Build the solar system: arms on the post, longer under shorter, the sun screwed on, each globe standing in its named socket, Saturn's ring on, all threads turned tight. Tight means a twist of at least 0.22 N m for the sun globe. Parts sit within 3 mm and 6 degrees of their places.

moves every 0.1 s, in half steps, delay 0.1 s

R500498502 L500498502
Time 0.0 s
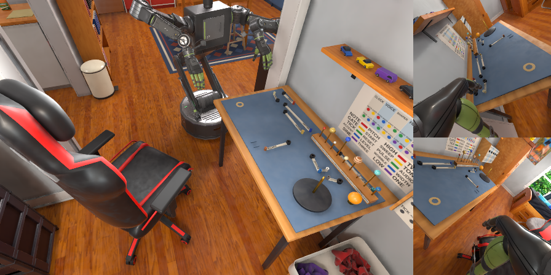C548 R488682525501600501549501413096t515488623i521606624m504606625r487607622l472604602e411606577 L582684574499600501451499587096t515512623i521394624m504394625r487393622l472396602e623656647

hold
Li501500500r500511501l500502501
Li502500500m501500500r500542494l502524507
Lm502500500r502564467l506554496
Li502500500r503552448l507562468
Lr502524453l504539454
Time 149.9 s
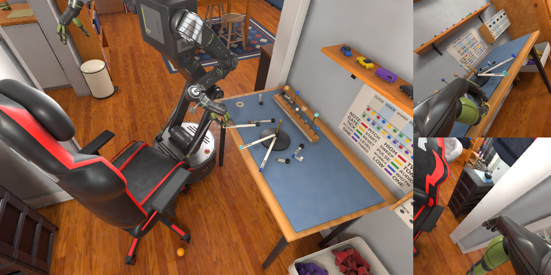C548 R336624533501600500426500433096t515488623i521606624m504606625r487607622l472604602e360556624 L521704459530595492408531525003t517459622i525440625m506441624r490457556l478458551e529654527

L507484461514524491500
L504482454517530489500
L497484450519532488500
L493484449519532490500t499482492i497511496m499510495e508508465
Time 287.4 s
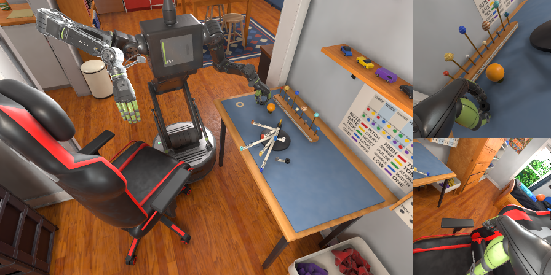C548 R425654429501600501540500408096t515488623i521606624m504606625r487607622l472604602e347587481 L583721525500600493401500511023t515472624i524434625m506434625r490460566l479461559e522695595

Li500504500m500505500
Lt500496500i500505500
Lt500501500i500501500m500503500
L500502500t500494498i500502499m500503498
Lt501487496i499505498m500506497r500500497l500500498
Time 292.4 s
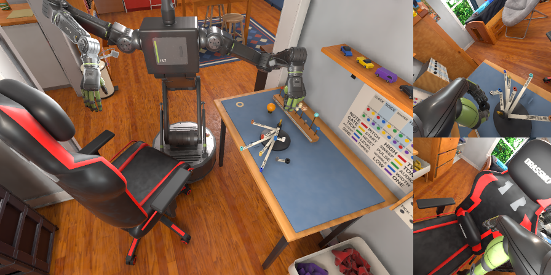C548 R386654447501600500504500400096t515488623i521606624m504606625r487607622l472604602e331587524 L592670449496600500501500600016t515469624i523438625m506437625r490458556l478459551e581660535

L506558491500514500500
L501556496500508500500
L500534500
hold
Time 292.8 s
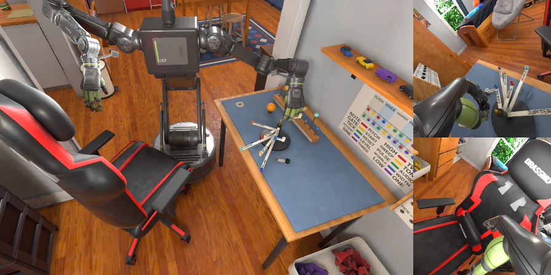C548 R386654447501600500504500400096t515488623i521606624m504606625r487607622l472604602e331587524 L593681448496600501509500600016t515469624i523438625m506437625r490458556l478459551e579665535

Lt502485495m500507497
hold
hold
hold
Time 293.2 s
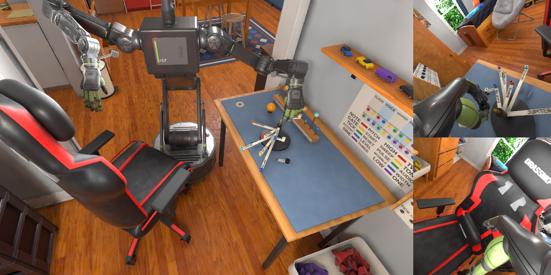C548 R386654447501600500504500400096t515488623i521606624m504606625r487607622l472604602e331587524 L593681448496600500509500600016t515469624i523438625m506437625r490458556l478459551e579665536

L498498502
L496498501
hold
hold
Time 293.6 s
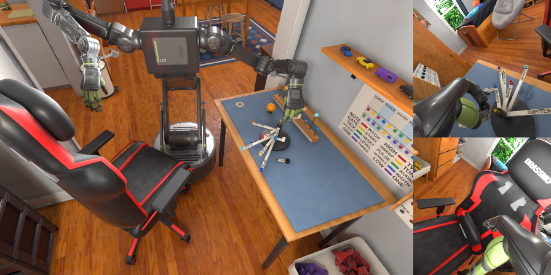C548 R386654447501600500504500400096t515488623i521606624m504606625r487607622l472604602e331587524 L593681448496600500509500600016t515469624i523438625m506437625r490458556l478459551e579665536

hold
L498498502
L495500503
L495504505
L494504507
L494504507
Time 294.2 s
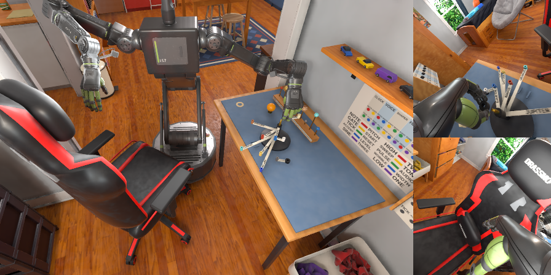C548 R386654447501600500504500400096t515488623i521606624m504606625r487607622l472604602e331587524 L592682449496600500509500600016t515469624i523438625m506437625r490458556l478459551e578666537

L492504506
L492504506
L494504507
L495504505
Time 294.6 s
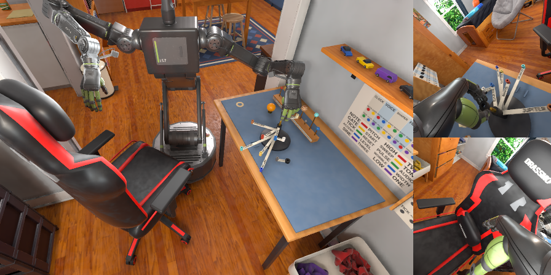C548 R386654447501600500504500400096t515488623i521606624m504606625r487607622l472604602e331587524 L591683451497600500509500600016t515469624i523438625m506437625r490458556l478459551e577668538

L495504503
L498506502
L498508500
L498506500
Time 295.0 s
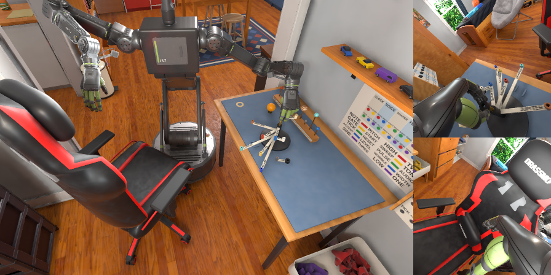C548 R386654447501600500504500400096t515488623i521606624m504606625r487607622l472604602e331587524 L590685451496600500509500600016t515469624i523438625m506437625r490458556l478459551e576669539

L500502500
L500500500
hold
hold
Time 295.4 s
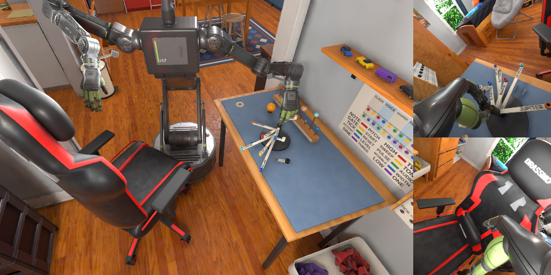C548 R386654447501600500504500400096t515488623i521606624m504606625r487607622l472604602e331587524 L590685451496600500509500600016t515469624i523438625m506437625r490458556l478459551e576669539

L498510500
L498522500
L500528500
L500528500
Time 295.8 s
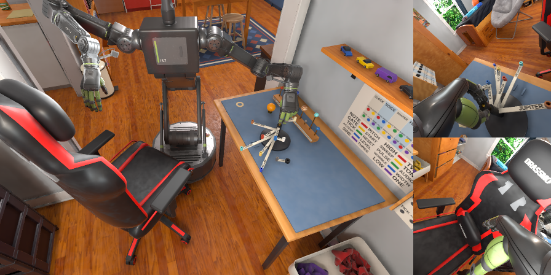C548 R386654447501600500504500400096t515488623i521606624m504606625r487607622l472604602e331587524 L590690451496600500509500600016t515468624i523438625m506437625r490458556l478459551e575671540

L498526500
L498520500
L498510502
hold
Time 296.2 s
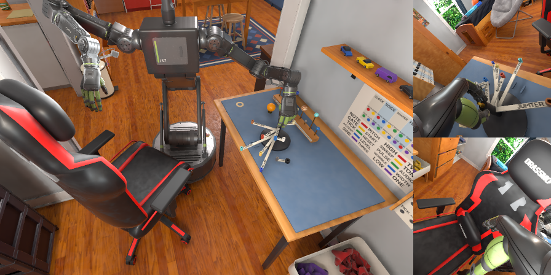C548 R386654447501600500504500400096t515488623i521606624m504606625r487607622l472604602e331587524 L590694451496600500509500600016t515468624i523438625m506437625r490458556l478459551e574673540

Lt500486496
hold
Lt500489497i499506498m500505498
L500498500t501496499i500502499m500502499
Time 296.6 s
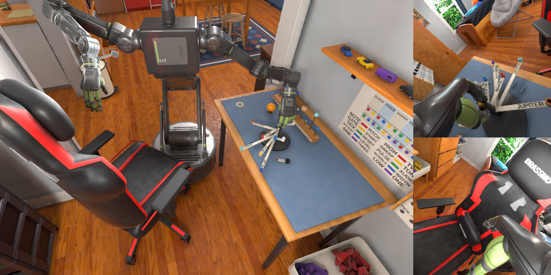C548 R386654447501600500504500400096t515488623i521606624m504606625r487607622l472604602e331587524 L590694451496600500509500600016t515469624i523438625m506437625r490458556l478459551e574673540

L500496500t501501500i500499500m500499500
Lt501503500i500497500m500497500
L500490500t500505500i500495500m500495500
L502474500t500507500i500493500m500493500r500500503l500501502
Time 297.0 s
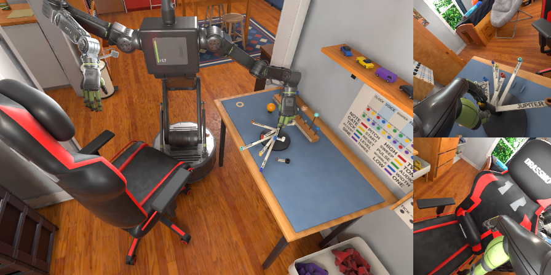C548 R386654447501600500504500400096t515488623i521606624m504606625r487607622l472604602e331587524 L590693451496600500509500600023t515472624i524434625m506434625r490458556l478459551e574672540

L508458500m500495500r500501504l500502505
L523454497i500497500r500502507l500501504
L540456497t500504500i500497500m500497500r500500504
L548462495r500500504l501500502
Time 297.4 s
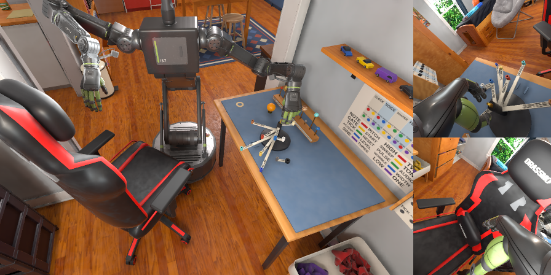C548 R386654447501600500504500400096t515488623i521606624m504606625r487607622l472604602e331587524 L595684451497600500509500600034t515477624i524429625m506428625r490459562l478460556e578667538

L548470488r500500502
L537486473500500502500r500500502l500500502
L524504456r500500502l500500502
L510524437500502500500
